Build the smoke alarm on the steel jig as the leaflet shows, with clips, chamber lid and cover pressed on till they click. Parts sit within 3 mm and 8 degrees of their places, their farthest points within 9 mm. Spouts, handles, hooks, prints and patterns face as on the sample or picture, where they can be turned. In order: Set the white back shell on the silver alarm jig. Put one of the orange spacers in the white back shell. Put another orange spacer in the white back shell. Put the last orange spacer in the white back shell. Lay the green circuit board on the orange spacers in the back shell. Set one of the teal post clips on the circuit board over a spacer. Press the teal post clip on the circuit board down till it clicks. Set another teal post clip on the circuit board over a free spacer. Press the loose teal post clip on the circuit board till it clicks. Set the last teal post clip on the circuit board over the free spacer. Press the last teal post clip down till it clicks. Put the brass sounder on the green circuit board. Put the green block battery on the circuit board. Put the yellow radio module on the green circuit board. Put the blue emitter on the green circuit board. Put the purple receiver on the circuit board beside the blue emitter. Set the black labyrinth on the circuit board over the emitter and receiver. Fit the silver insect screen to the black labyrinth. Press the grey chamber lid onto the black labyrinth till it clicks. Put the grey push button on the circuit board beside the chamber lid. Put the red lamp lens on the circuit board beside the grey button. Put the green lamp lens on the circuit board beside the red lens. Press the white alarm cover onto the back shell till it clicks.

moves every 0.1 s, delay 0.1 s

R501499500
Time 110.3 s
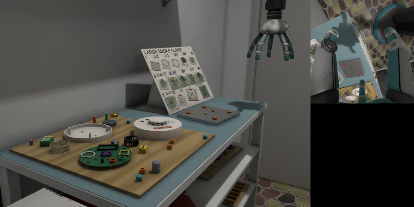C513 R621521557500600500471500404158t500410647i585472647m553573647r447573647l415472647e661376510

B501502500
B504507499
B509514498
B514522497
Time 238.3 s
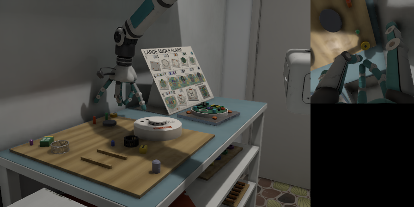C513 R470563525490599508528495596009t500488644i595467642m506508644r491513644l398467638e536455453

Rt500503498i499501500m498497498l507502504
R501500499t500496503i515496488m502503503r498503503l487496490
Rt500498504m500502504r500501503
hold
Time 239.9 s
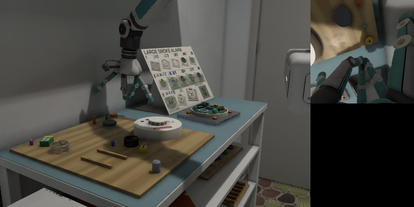C513 R472557522490599508520495598000t500495647i609465633m505506651r493507648l391465633e539446451

R494500499501483499500t500482500i504499497m508513498r493513499l497499497
R494499500502483499500t500484499i505499496m511516496r491516500l493498494
R495499500501483499500t500484500m510515497r492512500
R495499500501483499500m507510498r495507500l496499496
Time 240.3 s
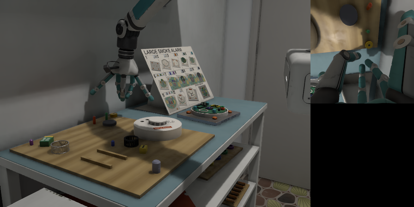C513 R469557522490599507495492600025t500479646i613463629m511515648r487518647l390465632e538448452

R495499500501484499500i502499498
R495499500501484499500l498499498
R495499500501483499500
R494500500501483499500i502499498
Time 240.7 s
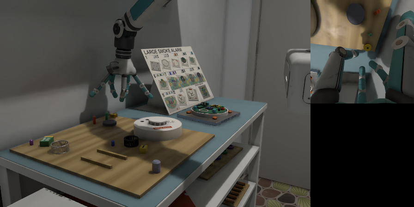C513 R467557523490599506470492595039t500472647i612464630m516522647r484522646l389464631e536451452

R495500500501484499500l499499498
R495500500501484498500
R495501500501483498500
R495502500501483498500l497499497
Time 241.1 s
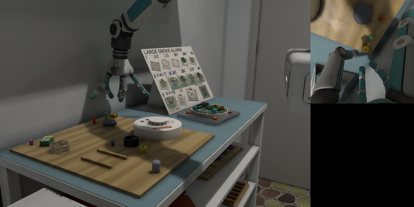C513 R464558523492600505447492585039t500472647i613463629m516522647r484522646l390464632e535455452

R496503500501484499500l496499496
R496502500501484499500l496499496
R497503500501485498500l496499496
R497505499501487498500
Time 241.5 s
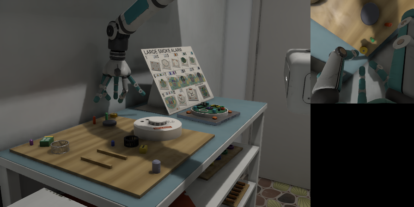C513 R462559523493600504428492569039t500472647i613463629m516522647r484522646l390464632e534459453

R497509499500491499500
R496515500
R497517500
R499514500
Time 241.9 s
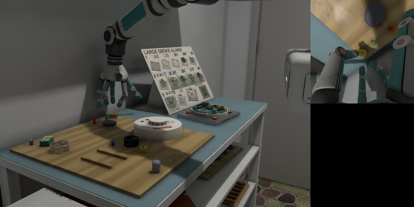C513 R460564523494600503421493561039t500472647i613463629m516522647r484522646l389464631e532466453

R500508500
R501503499
hold
hold
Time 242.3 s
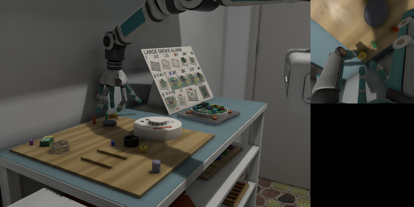C513 R460568523494600503421493561039t500472647i613463629m516522647r484522646l389464631e531471453

hold
hold
R502499500
hold
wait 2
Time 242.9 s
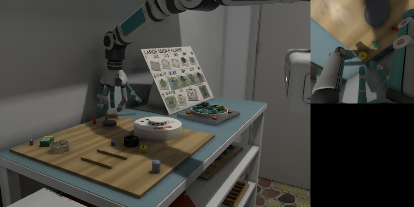C513 R460568524494600503421493561039t500472647i613463629m516522647r484522646l389464631e532471453

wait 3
R501502499
R500506498
R500509498
R501510499
R501509499
